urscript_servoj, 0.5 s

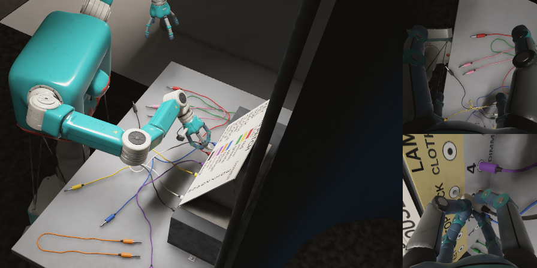R joints 82 26 -77 91 41 -89 -37, 570 -64 126, 66 -17 -73, -32 82 -47, 7, tips 0 -6 119, 17 0 123, 0 14 123, -4 0 118. L joints 157 107 -130 137 113 -88 -82, 289 353 297, 16 0 -99, 69 71 12, 126, tips 0 73 123, 73 0 123, 0 -73 123, -72 0 123. Torso joints 465. Base. Camera 590 -1265 1513, -2 67 -74, 98 18 13
servoj([1.4325, 0.4521, -1.3468, 1.5846, 0.7217, -1.5573, -0.6441]) # right
rq_move(240) # right
set_thumb([0.000, -0.006, 0.119]) # right
set_index([0.017, 0.000, 0.123]) # right
set_middle([0.000, 0.014, 0.123]) # right
set_ring([-0.004, 0.000, 0.118]) # right
servoj([2.7450, 1.8701, -2.2713, 2.3979, 1.9754, -1.5403, -1.4320]) # left
rq_move(0) # left
set_thumb([0.000, 0.073, 0.123]) # left
set_index([0.073, 0.000, 0.123]) # left
set_middle([0.000, -0.073, 0.123]) # left
set_ring([-0.072, 0.000, 0.123]) # left
set_torso([0.465])
set_base([0.000, 0.000, 0.0000])

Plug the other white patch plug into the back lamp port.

servoj([1.4331, 0.4530, -1.3457, 1.5683, 0.7225, -1.5448, -0.6565]) # right
rq_move(255) # right
set_thumb([0.000, 0.002, 0.114]) # right
set_index([-0.012, 0.000, 0.105]) # right
set_middle([0.000, -0.011, 0.106]) # right
set_ring([0.009, 0.000, 0.108]) # right
servoj([2.7445, 1.8701, -2.2717, 2.3971, 1.9757, -1.5398, -1.4329]) # left
set_ring([-0.073, 0.000, 0.123]) # left
set_base([0.000, 0.000, 0.0003])
